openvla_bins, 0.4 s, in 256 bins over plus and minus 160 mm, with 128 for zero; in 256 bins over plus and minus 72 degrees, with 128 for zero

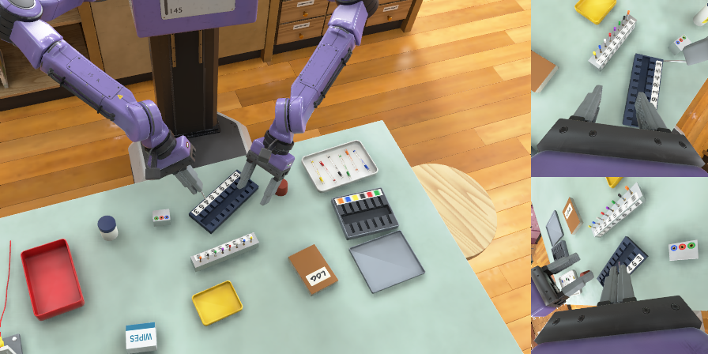R -162 21 1293, 47 66 58, -88 39 27, 4. L -27 34 1326, -40 81 43, -79 -54 29, 60. Camera 1204, 9 -54 -83

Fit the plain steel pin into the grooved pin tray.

152 118 145 93 110 110 0 166 129 129 131 131 131 162
